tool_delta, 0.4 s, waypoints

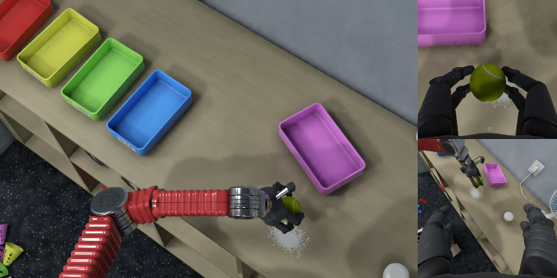R 166 1440 259, -2 65 76, 94 -25 24, 126, tips 18 -74 147, 18 74 147, -18 74 147, -18 -74 147. L 85 1682 588, 48 85 23, 43 0 -90, 47, tips 18 32 146, 18 -31 146, -18 -31 146, -18 32 146. Camera 1755, -7 90 43, 100 7 0

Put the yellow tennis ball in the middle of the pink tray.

R500500500 L527490485500500500485t500498499i500505499m500505499r500494499
